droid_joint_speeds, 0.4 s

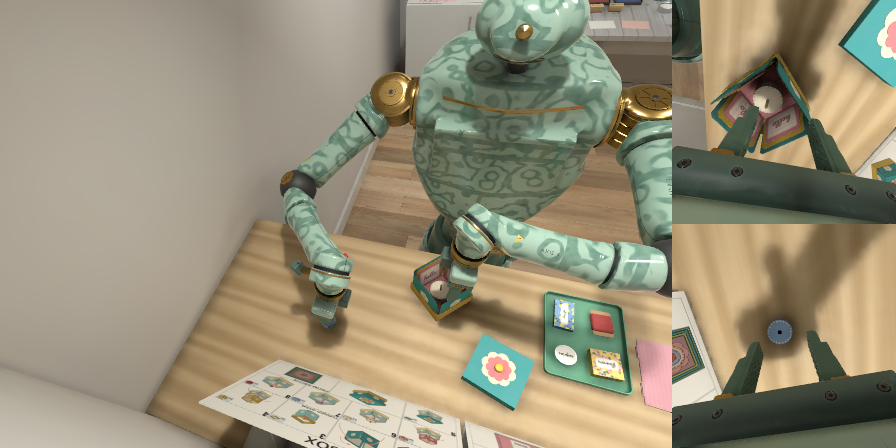R joints 63 44 -54 98 110 -140 4, 509 -302 70, 0 -20 -98, -100 -2 0, 52. L joints 91 12 -88 108 114 -105 42, 390 -35 117, 1 -10 -99, 100 4 1, 58. Torso joints 282. Base. Camera 804 -59 859, -54 -31 -78, -33 93 -14

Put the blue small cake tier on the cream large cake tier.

[0.01, 0.01, 0.00, 0.01, 0.02, -0.01, 0.01, 0.53, -0.05, 0.33, 0.12, -0.26, 0.09, -0.17, -0.51, 0.72, -0.004, 0.000, 0.000, 0.000]
